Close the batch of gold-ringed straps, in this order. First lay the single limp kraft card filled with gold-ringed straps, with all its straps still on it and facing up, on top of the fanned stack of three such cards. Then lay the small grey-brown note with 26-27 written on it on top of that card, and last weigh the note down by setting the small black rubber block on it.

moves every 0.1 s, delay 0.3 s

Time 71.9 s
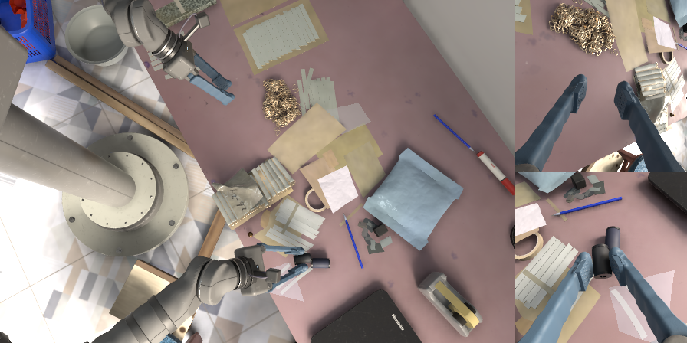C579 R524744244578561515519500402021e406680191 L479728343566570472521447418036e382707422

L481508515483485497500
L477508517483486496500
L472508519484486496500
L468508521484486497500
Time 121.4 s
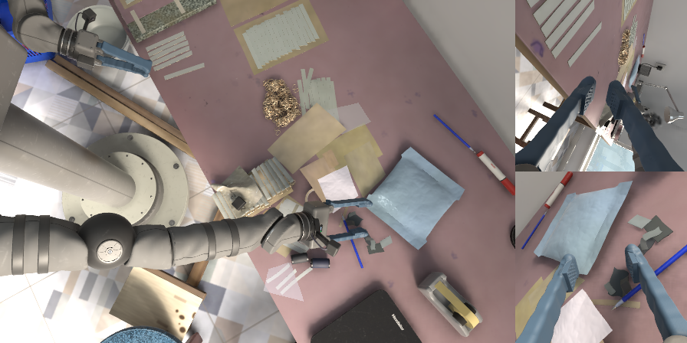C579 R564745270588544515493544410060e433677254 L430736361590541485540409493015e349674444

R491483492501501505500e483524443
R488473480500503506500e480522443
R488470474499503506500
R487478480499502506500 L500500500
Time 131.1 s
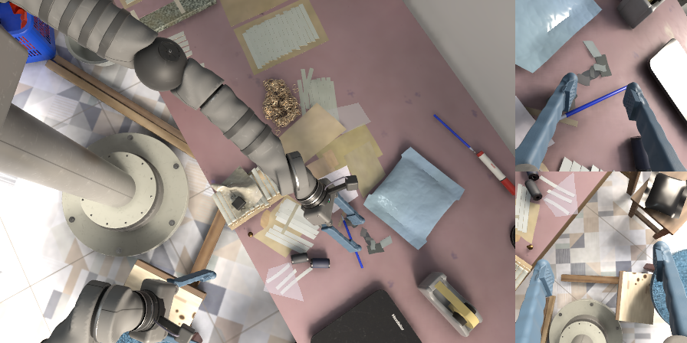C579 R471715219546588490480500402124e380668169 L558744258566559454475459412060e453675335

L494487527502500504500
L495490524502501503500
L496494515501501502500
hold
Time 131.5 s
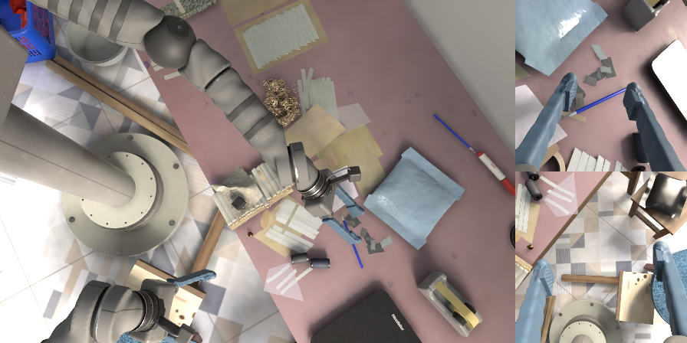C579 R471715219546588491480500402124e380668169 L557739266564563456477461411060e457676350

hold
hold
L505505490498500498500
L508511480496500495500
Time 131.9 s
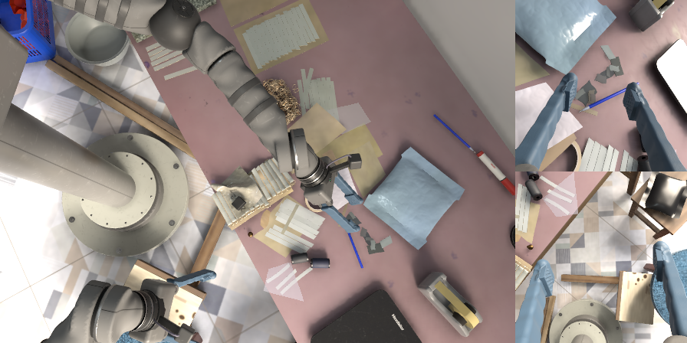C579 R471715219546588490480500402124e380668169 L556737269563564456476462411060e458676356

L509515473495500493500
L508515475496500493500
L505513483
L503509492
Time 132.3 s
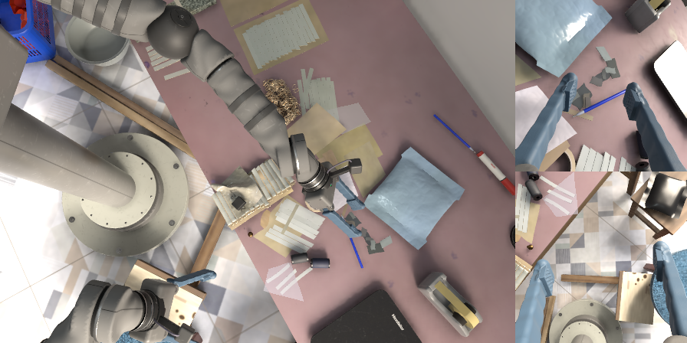C579 R471715219546588490479500402124e380668169 L558740264565560454475459412060e456676348

L501505498
L501502500
hold
hold
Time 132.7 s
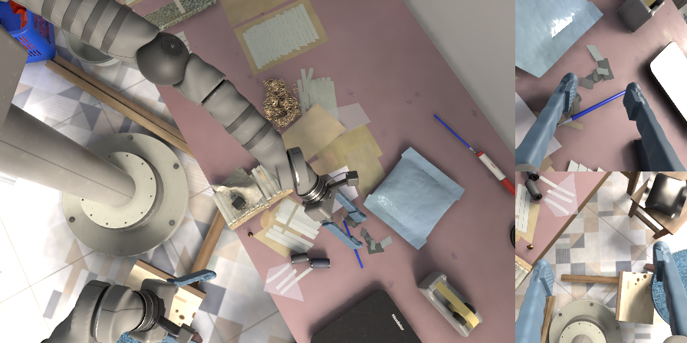C579 R471715219546588490480500402124e380668169 L560744260567556452473459413060e453675337

hold
L499501498
L499501497499500499500
L498501495
L498500495
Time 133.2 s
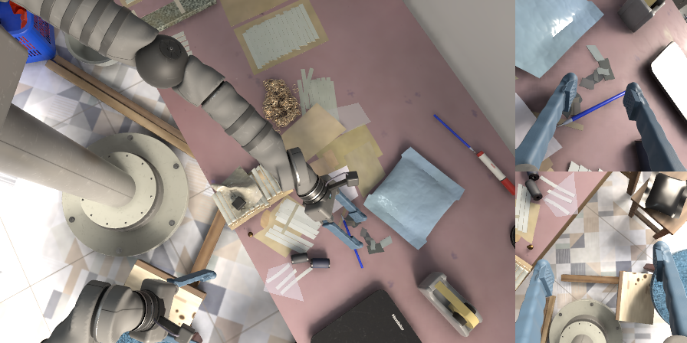C579 R471715219546588490480500402124e380668169 L560744260567556452473459413060e453675336

L498499494
L498499495499500499500
hold
hold
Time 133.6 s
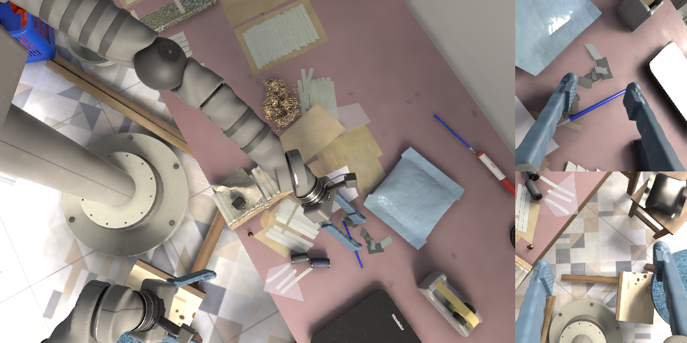C579 R471715219546588490480500402124e380668169 L559744258568555452473458413060e452675334

hold
hold
L499493505502500502500
L497486512503500504500
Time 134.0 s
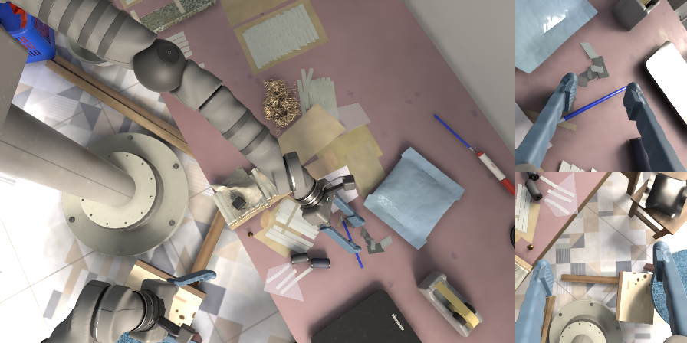C579 R471715219546588490480500402124e380668169 L559744257568554451472458414060e452676334

L494479525505500506500
L490477535505500508500
L489478536505500508500
L489483531505500507500
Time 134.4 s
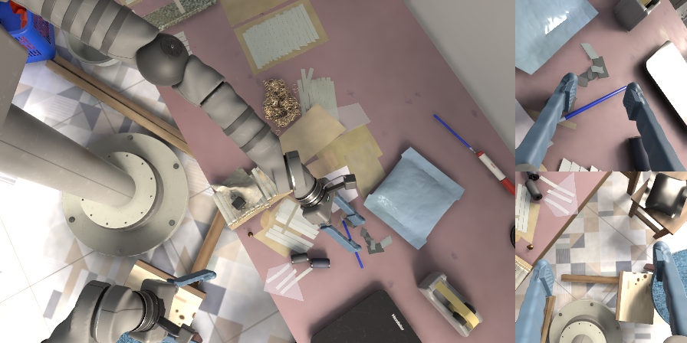C579 R471715219546588491480500402124e380668169 L558741260567558453474459413060e455676344

L492489518
L496495508
L499499502
hold
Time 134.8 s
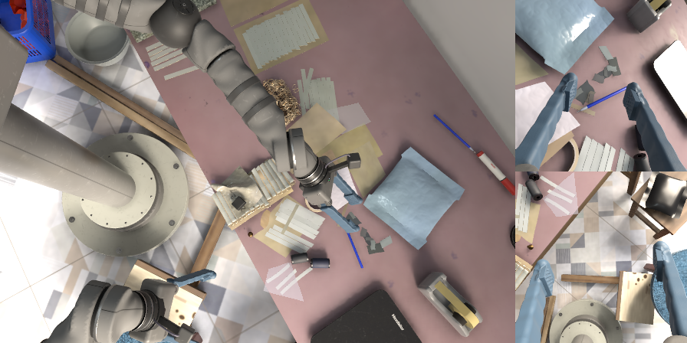C579 R471715219546588491480500402124e380668169 L554734271562566457478463410060e459675361

hold
hold
L493492508502500501520e504494514
L485482517504500502500e505492528
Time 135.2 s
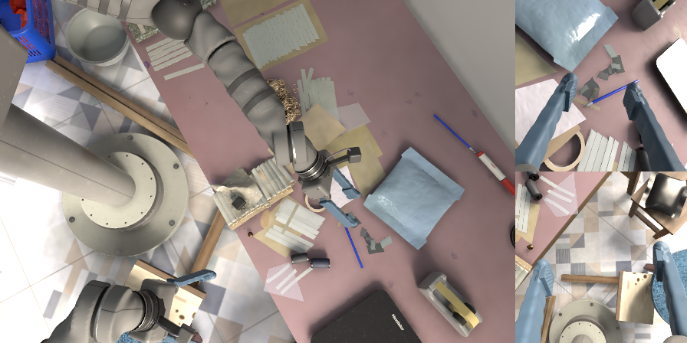C579 R471715219546588490480500402124e380668169 L554733273561567457478463410060e459675361

L475473528506501503500
L467470535508501504540
L463470542509501504540
L461474546509501504525
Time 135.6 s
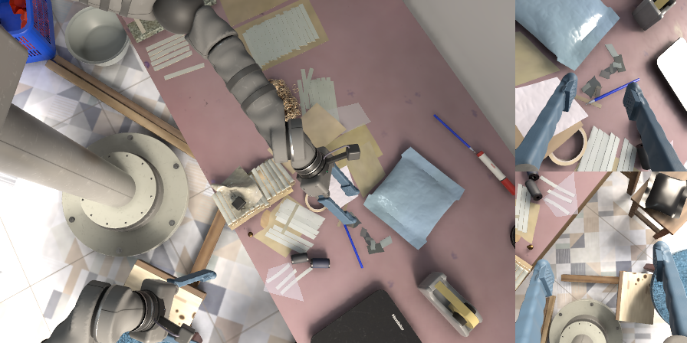C579 R471715219546588491480500402124e380668169 L551730276560569459478465409063e460673370

L460481550509501504500
L460487551509501505500
L460492553509500505500
L460494553509500505500
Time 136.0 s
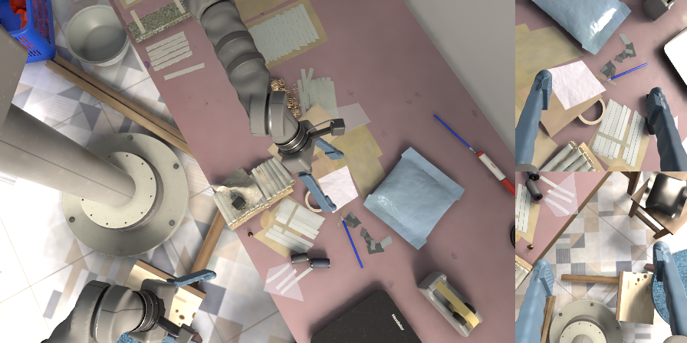C579 R471715219546588491480500402124e380668169 L538719291557575466479474406124e460668388

L460495554509501504500
L460495554509501504500
L460495554509501505500
L459495554510500505500
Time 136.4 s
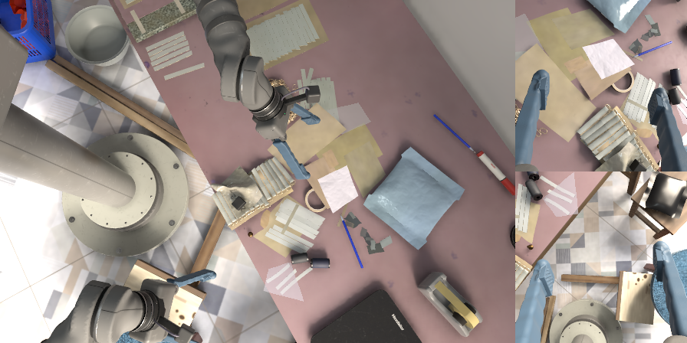C579 R471715219546588491480500402124e380668169 L524716309554580474480482404124e455664405

L460495553510500505500
L461496551509500504500
L467497544507500504500
L474498534506500504500
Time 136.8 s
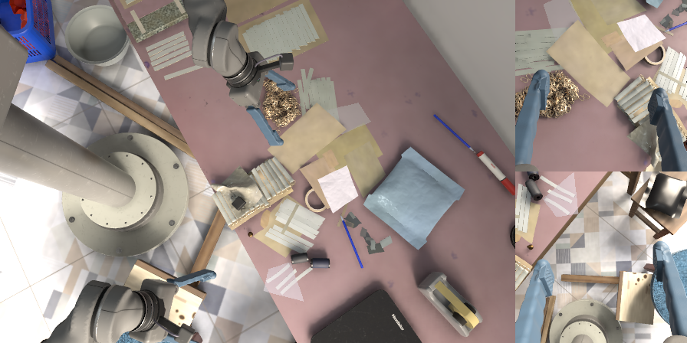C579 R471715219546588491480500402124e380668169 L509714328550585482479492402124e448658420

L485499521
hold
L498500503
hold
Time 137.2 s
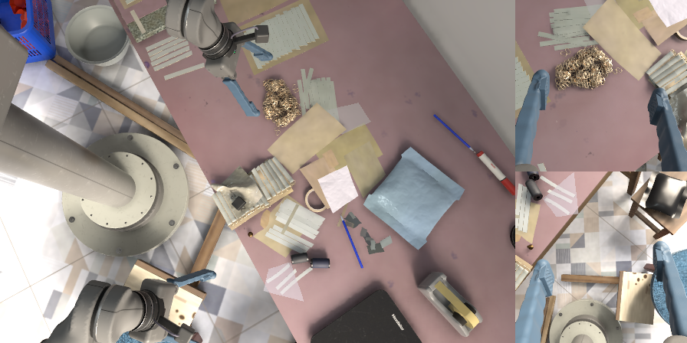C579 R471715219546588491480500402124e380668169 L498713343547588489479499402124e442654429

hold
hold
hold
hold
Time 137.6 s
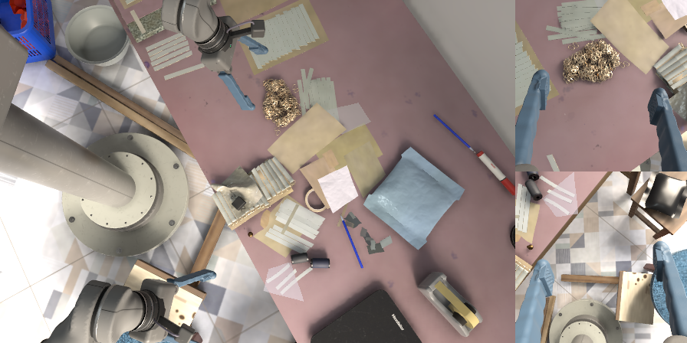C579 R471715219546588490480500402124e380668169 L497713344546588490479500402124e442654430

hold
hold
hold
hold
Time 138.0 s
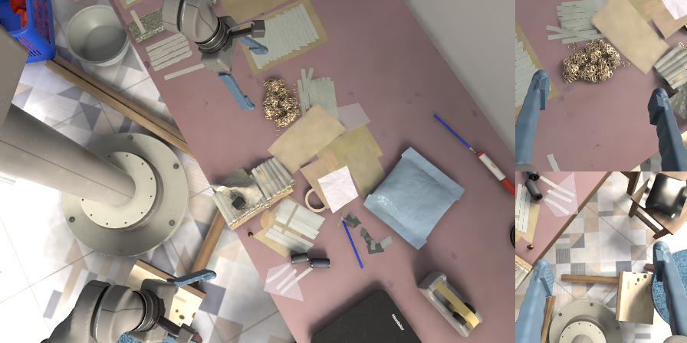C579 R471715219546588490480500402124e380668169 L497713344546589490480500402124e442654430

hold
hold
hold
hold
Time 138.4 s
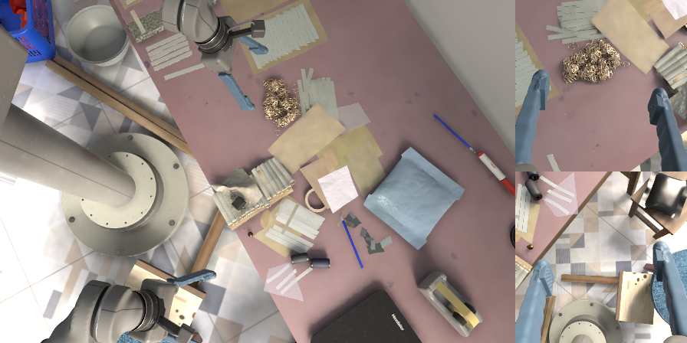C579 R471715219546588490480500402124e380668169 L497713344546589490480500402124e442654430

done
